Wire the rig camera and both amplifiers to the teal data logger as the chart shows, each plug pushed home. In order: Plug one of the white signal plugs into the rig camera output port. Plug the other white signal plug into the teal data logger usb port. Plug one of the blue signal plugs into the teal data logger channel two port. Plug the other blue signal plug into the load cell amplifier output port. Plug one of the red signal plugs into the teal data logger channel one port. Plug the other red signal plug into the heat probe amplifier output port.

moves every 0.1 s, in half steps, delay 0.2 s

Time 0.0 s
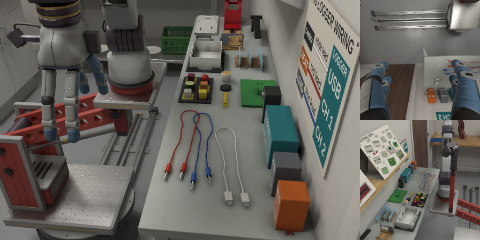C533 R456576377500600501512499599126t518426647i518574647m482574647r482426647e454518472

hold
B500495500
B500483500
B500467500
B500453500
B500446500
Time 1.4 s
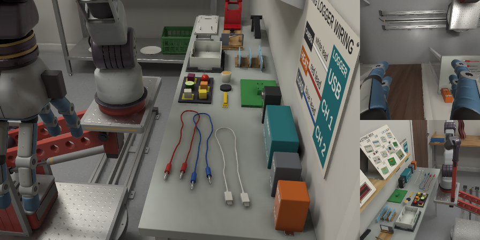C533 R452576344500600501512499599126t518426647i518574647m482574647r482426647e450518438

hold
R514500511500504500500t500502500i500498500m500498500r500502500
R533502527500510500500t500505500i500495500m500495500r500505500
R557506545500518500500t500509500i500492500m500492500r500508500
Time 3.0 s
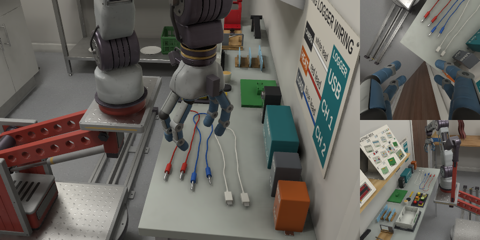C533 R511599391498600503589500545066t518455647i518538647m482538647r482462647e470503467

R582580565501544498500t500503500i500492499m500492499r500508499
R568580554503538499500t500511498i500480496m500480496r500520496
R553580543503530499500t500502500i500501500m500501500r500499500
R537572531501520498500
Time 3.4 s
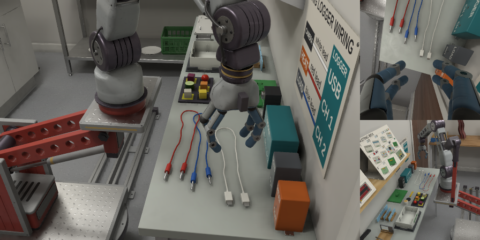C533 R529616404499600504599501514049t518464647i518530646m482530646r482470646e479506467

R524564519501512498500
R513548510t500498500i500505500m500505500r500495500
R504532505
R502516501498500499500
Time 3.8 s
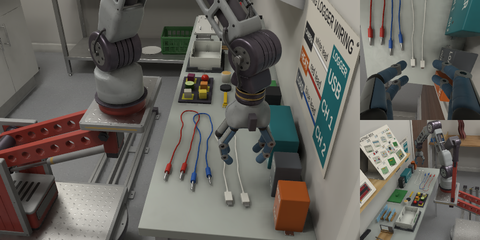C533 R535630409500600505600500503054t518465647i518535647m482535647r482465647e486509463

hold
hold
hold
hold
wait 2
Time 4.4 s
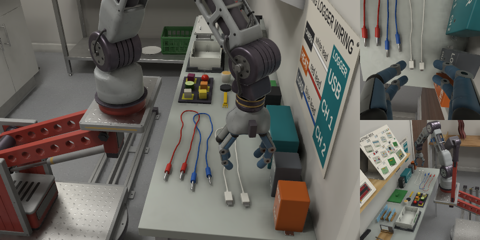C533 R535632409500600504600500503055t518464647i518536646m482536646r482464646e487510463

R503512499t500504500i500497500m500497500r500503500
R507526500t500507500i500493500m500493500r500507500
R510536499t500510500i500490500m500490500r500510500
R508538498t500511500i500488500m500488500r500512500
R505538499t500504499i500495499m500495499r500505499
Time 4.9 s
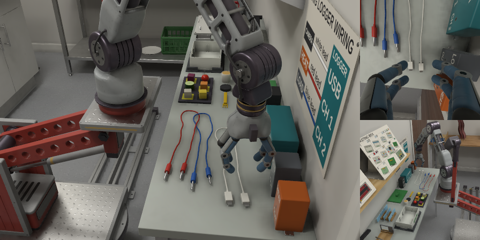C533 R536636409500600504600500503043t518471647i518530647m482530647r482470647e489512461

R503538499t500514496i500480494m500480494r500520494
R503538499t500502500i500499500m500499500r500501500
R503540499i500499500m500499500r500501500
R500540500t500509497i500488496m500488496r500512496
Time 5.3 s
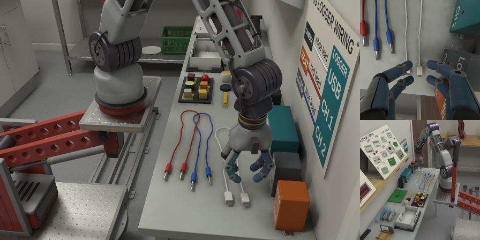C533 R537645409500600504600500503016t518483645i518515644m482515644r482485644e493516457

R500538500t500499501i500502502m500502502r500498502
R500536500t500504499i500494499m500494499r500506499
R500534500t500493502i500509503m500509503r500492503
R500526500t500496501
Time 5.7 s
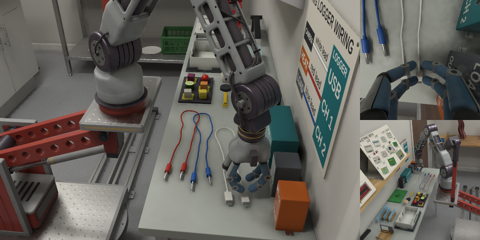C533 R537653409500600504600500503016t518483646i518515645m482515645r482485645e496520454

R500518500i500506502m500506502r500493503
Rr500494503
R497504501r500498501
Rr500497501
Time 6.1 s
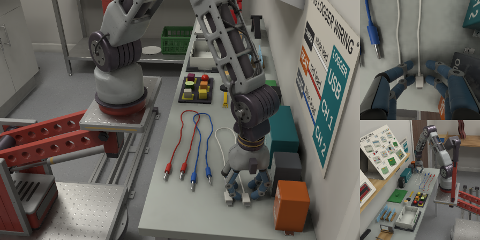C533 R537657409500600504600500503025t518480646i518521647m482520646r482481646e497521452

R499504502502500501500
Rr500496501
hold
Rt500501500i500498500m500500501r500499501
Rt500505500i500495500m500496501r500503501
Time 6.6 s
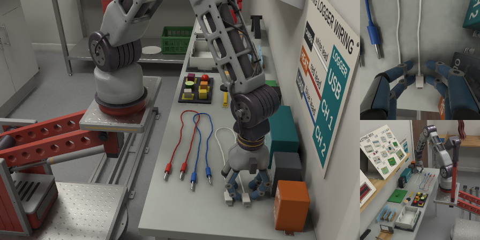C533 R537657409500600504600500503025t518480646i518521647m482519646r482481646e497521452

Ri500494500
Rt500505500i500494500m500495500r500504500
Rt500505500i500494500m500494500r500505500
Rt500505500i500494500m500494500r500505500
Rt500505500i500494500m500495500r500505500
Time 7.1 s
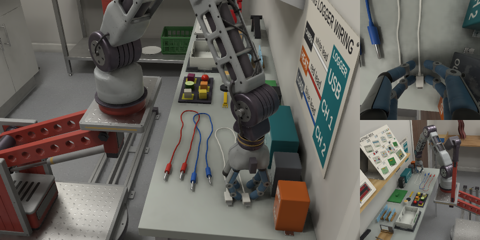C533 R537656409500600504600500503012t518486646i518514647m482516647r482483647e497521452

Rt500505500i500494500m500499500r500500499
Rt500505500i500494499m500500499r500500499
Rt500505500
Rt500505500i500494500
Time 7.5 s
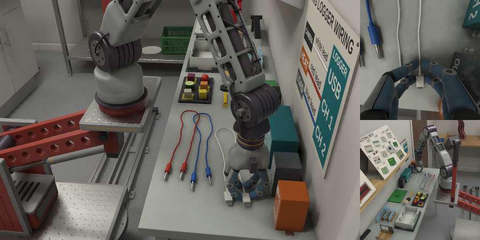C533 R537656409500600504600500503000t518492647i518507647m482516647r482484647e497521452

Rt500505500r500499501
Rt500506499i500493499m500501500
Rt500508496i500489495m500492497r500508497
Rt500520489i500472483m500474488r500526488
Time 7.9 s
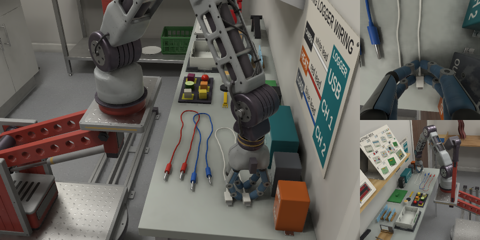C533 R537656409500600504600500503000t518494648i518507648m482516646r482483647e497521452

Rt500530480i500458469m500460476r500540476
Rt500532478i500456464m500458472r500542472
hold
Ri500457465m500460473
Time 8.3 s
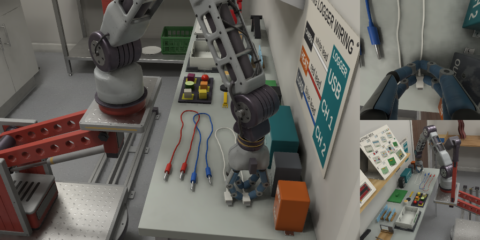C533 R537657409500600504600500503000t518497646i518505647m482513645r482486645e497522452

Rt500530479r500541473
hold
R500500500
R499488502
R499472509
R500450528500496500500
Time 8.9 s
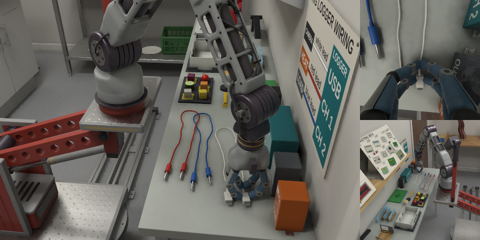C533 R537656409500600505600500503000t518497646i518506647m482513645r482486645e497521453

R503438550500488500500
R504438579500472500500
R506448604500456500500
R507458618502444501500
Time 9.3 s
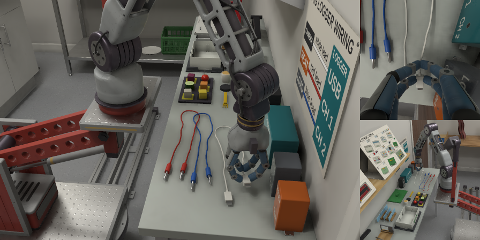C533 R538644420499600504599500514000t518497646i518506647m482513645r482486645e492513463

R508470623502436501500
R509482626502432501500
R511488627502430501500
R512494628503428502500
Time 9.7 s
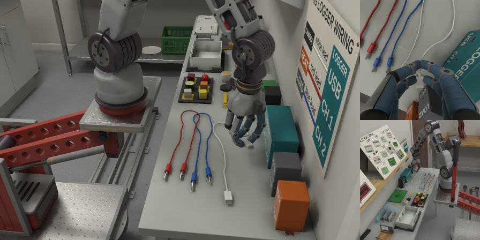C533 R540637446497600503583500556000t518497646i518506647m482513645r482486645e489505479

R514500626503428502500
R515508625502434501500
R516514619502440501500
R519520606502450501500
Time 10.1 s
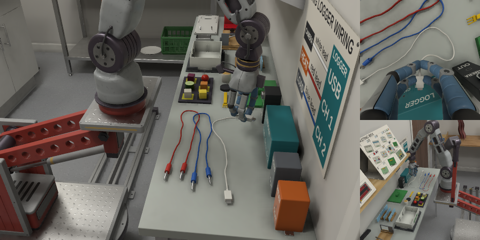C533 R542637473494600502544501590000t518497646i518506647m482513645r482486645e489502492

R520526588502462501500
R520530568503474499500
R520532549503484499500
R519528527
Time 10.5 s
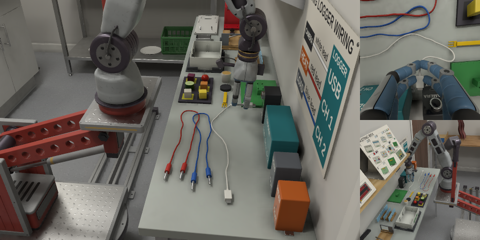C533 R547642492493600500515501599000t518497646i518506647m482513645r482486645e495504500

R513524513
R507514504
hold
hold
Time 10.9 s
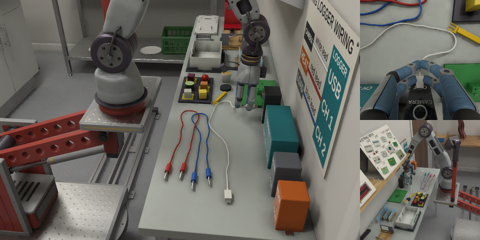C533 R549647496493600501512500599000t518497646i518506647m482513645r482486645e500507501

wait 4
R500500500500498500500
hold
hold
hold
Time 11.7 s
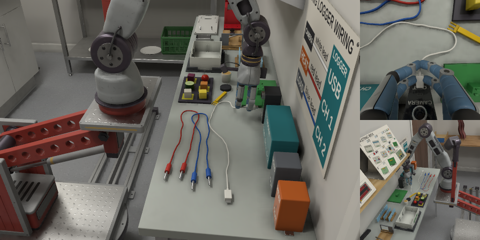C533 R550647496494600501512500599000t518497646i518506647m482513645r482486645e500507501

R503500499
R505498499499500502500
R508498498500500504500
R510500499500500504500
R511500497498498503500
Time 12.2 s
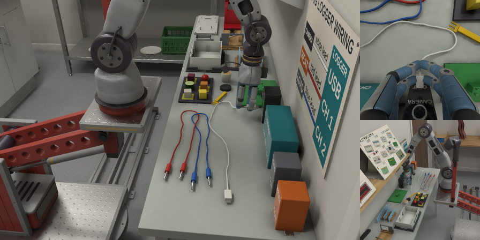C533 R550647496492600501511500599000t518497646i518506647m482513645r482486645e501507501

R510500499499498502500
R510500499
R510500499
R510500499
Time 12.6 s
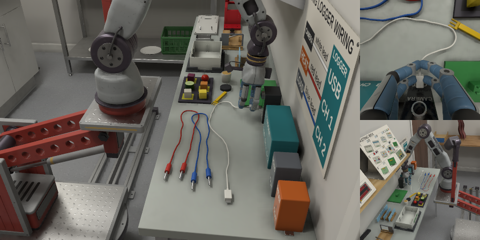C533 R553647495490600500511501599000t518497646i518506647m482513645r482486645e503508501

R510500499
R513500498
R515500497
R517500499
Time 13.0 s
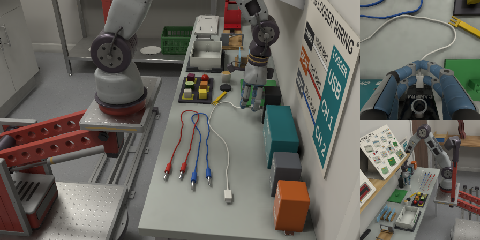C533 R554647495490599500511501599000t518497646i518506647m482513645r482486645e504509501

R517500499
R519500500
R514500499
R517500499
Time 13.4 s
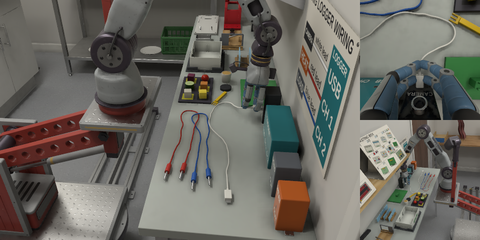C533 R555647495490599500511501599000t518497646i518506647m482513645r482486645e505509501

R520500498
R522500499
R524500498
R500502500501500498500
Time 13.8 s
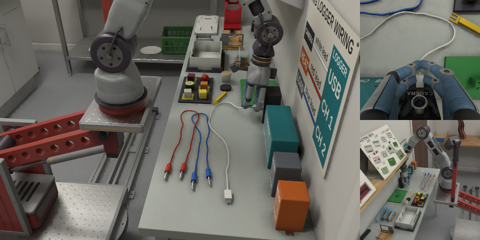C533 R556647495489599500511501599000t518497646i518506647m482513645r482486645e505510501

hold
R502500501
hold
R502500501498500499500
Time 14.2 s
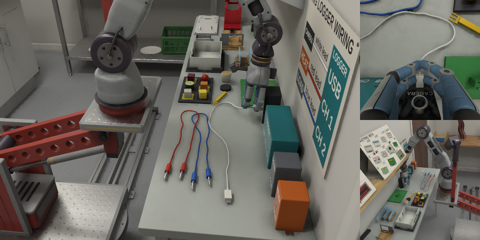C533 R555647495489599501511500599000t518497646i518506647m482513645r482486645e505509501

hold
hold
R497500501
R496500502
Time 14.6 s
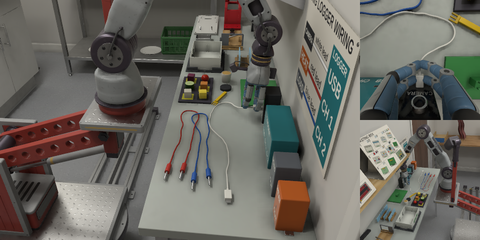C533 R555647495490599500511501599000t518497646i518506647m482513645r482486645e505509501

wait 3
Rt500527481i500460469m500463476r500539476
R500502500t500510492i500479486m500479490r500522489
Rt500487499i500508497m500503499r500499499
R497498501t500479501i500521500m500514502r500488501
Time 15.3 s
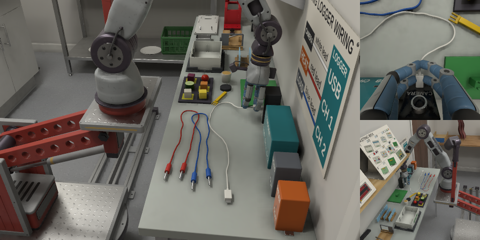C533 R555647495490600500511501599000t518497646i518506647m482513645r482485646e505509501

R489488496t500479501i500522501m500516501r500487501
R477476484t500486501m500515501r500487501
R465470454501506498500m500506500r500495500
R459468424501516498500m500501500r500499500
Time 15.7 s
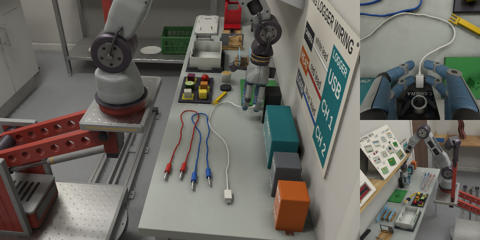C533 R554645494490599500511501599031t518476646i518523646m482525646r482475646e501507500

R454474396500538500500m500498500
R456482381498558499500r500501500
R457490372498572499500
R461494373499580497500
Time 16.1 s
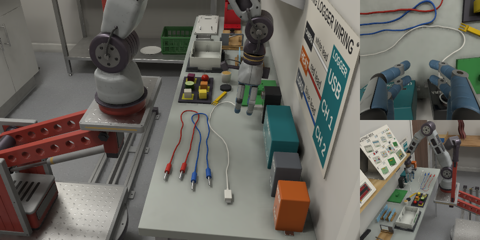C533 R545639477491600502530500595038t518473646i518527646m482528646r482472646e492503491

R464500372499584497500
R466504373497584498500
R469508372496582500500
R469510375496580500500
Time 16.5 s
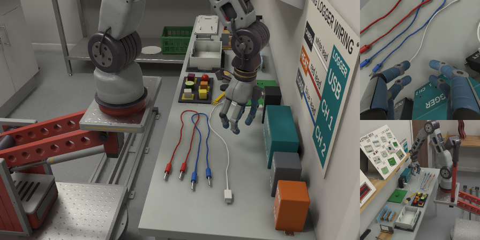C533 R536638450496600506579499562038t518473646i518527646m482527646r482472646e487504479

R473514384496568500500
R478518399497554501500
R483520418497540501500
R487520436498530499500
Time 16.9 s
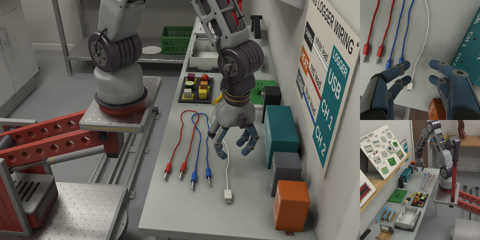C533 R530641424500600506599500512038t518473646i518527646m482527646r482473646e487509465

R492520458498516499500
R495520476
R499512490
hold
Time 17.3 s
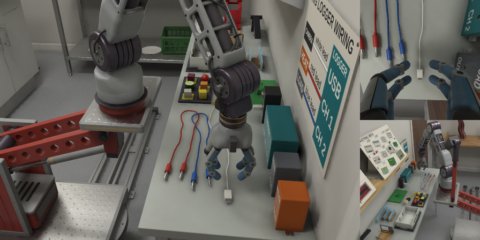C533 R527645412501600505600500494038t518473646i518527646m482527646r482473646e487513458

R500500500
hold
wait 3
R501512503t500503500i500497500m500497500r500503500
R501524503500502500500t500504500i500495500m500496500r500504500
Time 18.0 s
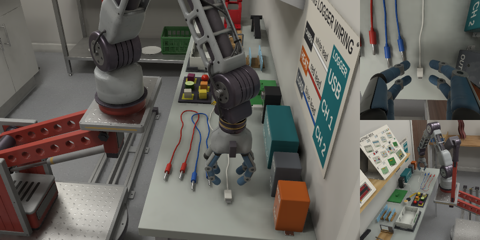C533 R527646411501600505600500494038t518473646i518527646m482527646r482473646e488513458

R501530503t500504500r500504500
R502528501t500504500i500495500m500496500r500504500
R502530501i500496499m500496499r500504499
R500528500t500511497i500484495m500484495r500516495
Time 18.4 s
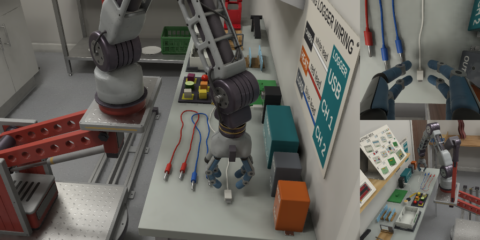C533 R527651412501600505600500493030t518477646i518523646m482524646r482476646e490516455

R500524500t500501500i500499500m500499500r500502500
R500518500t500505499i500493499m500494499r500507499
Rt500496502i500507503m500506503r500494503
Rt500497501
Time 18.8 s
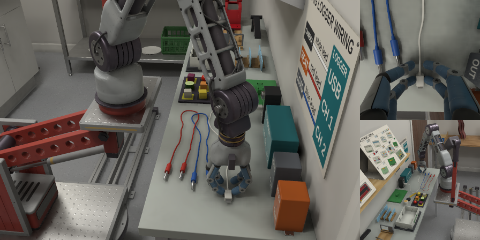C533 R527657412501600505600500493015t518483645i518515645m482516645r482483645e492518453

R500504500500500500500m500506502r500494503
Rm500506502r500493502
Rt500502500i500498500m500503502r500497502
Rt500505500i500495500m500498501r500502501
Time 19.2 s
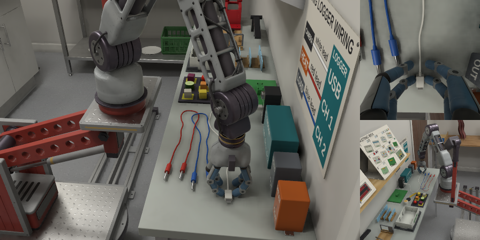C533 R527657412501600504600500493023t518480646i518519647m482518645r482483645e492518453

Rm500497501
Rt500505500i500495500m500497501r500503501
Rt500505500i500495500m500496500r500504501
Rt500505500i500495500m500495500
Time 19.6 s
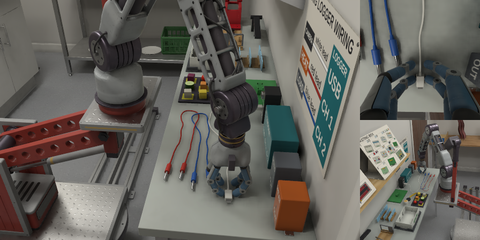C533 R527657412501600504600499493014t518485646i518515647m482517646r482484646e492518453

Rt500505500i500495500m500498500r500502500
Rt500505500i500495500m500500499r500499500
Rt500505500i500495500m500500499
Rt500505500i500494500
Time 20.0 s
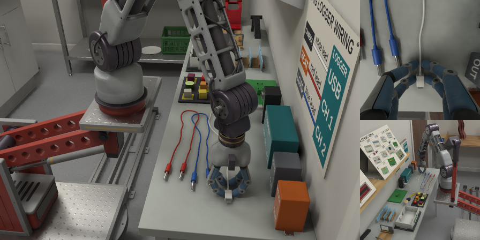C533 R527656412501600504600500493002t518491646i518509647m482516647r482484646e492518453

Rt500505500i500494500m500501501
Rt500506500i500493500r500499501
Rt500505499i500495499
Rt500515492i500480489m500482493r500517493
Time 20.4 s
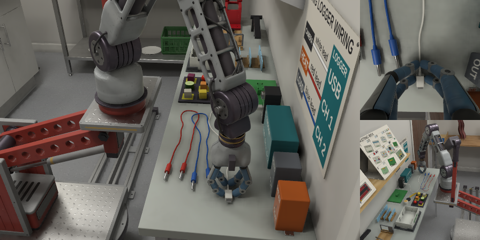C533 R528656412501600504600500493000t518494648i518507648m482517647r482484646e492518453

Rt500526484i500464476m500465482r500534482
Rt500534476i500454463m500457471r500543471
Rt500531478r500542472
Rm500459472
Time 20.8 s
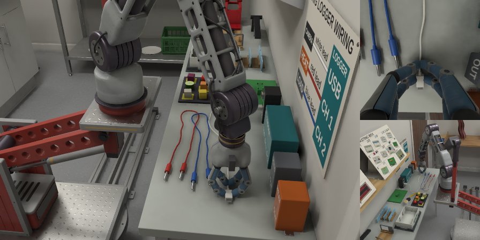C533 R528657412501600505600499493000t518497646i518505647m482513646r482486645e492518453

Ri500456465
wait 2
R500488504
R500468512499498502500
R506442534499482502500i500455464
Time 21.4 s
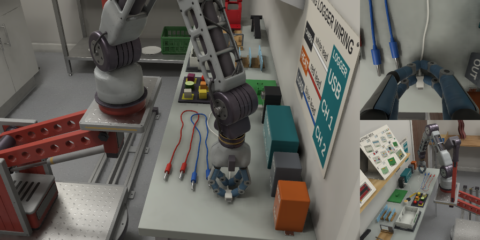C533 R527656412501600505600500493000t518497646i518506647m482513646r482486645e492517454

R512430558500464500500
R516436584500440500500
R521452603502420501500
R525470608502412501500
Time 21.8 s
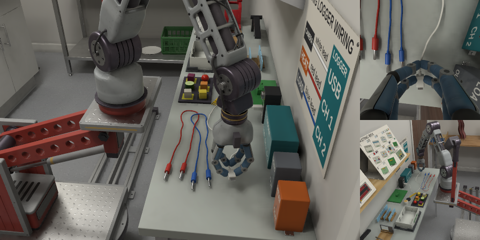C533 R530643424499600504598500519000t518497646i518506648m482513646r482486645e487509466

R524482605502412501500
R527494604502412501500
R529502603502414501500
R532514600502422501500
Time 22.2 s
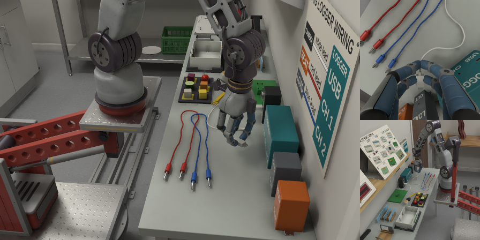C533 R535638446496600503566500575000t518497646i518506648m482513646r482486645e487504480

R532520591502432501500
R532528575502446501500
R532532556502462501500
R527530532500480500500
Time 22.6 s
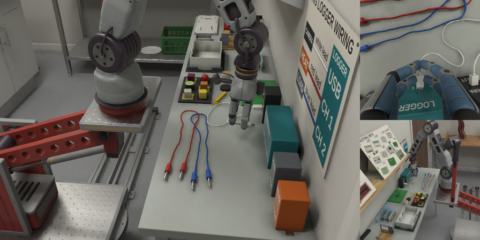C533 R542642466494600501520500598000t518497646i518506648m482513646r482486645e493505488

R520524514
R511514502
R503504499
hold
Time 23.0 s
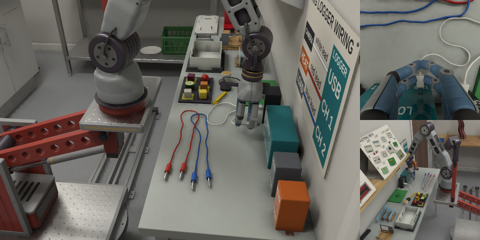C533 R546648470494600500511501599000t518497646i518506648m482513646r482486645e499508488

R500500500
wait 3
R502500501502500501500
R504500500
R508500498501500503500
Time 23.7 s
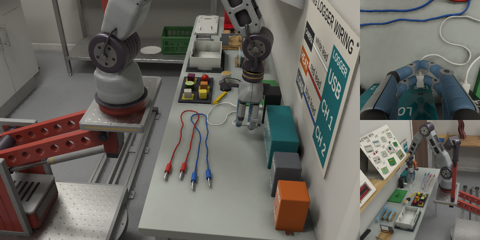C533 R546648470494600500512500599000t518497646i518506648m482513646r482486645e499508488

R510498499500500504500
R512498500
R510500499
R510500499
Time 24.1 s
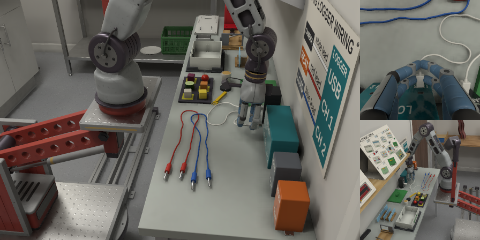C533 R548647470491600501512500599000t518497646i518506648m482513646r482486645e501509488

R510500499
R510500499
R510500499
R513500498
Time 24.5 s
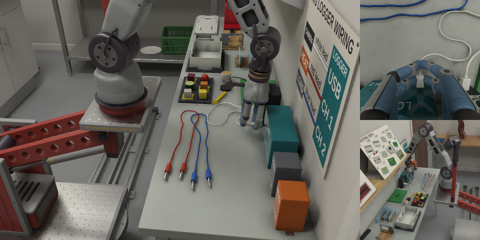C533 R550647470491600501512500599000t519497646i518506648m482514646r482486645e502509488

R515500497
R517500499
R517500499
R518500497
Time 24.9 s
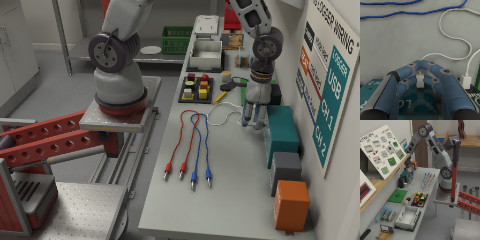C533 R551647469490600501512500599000t518497646i518506648m482513646r482486645e503510488

R520500498
R518500497
R518500497
R520500498m500459473
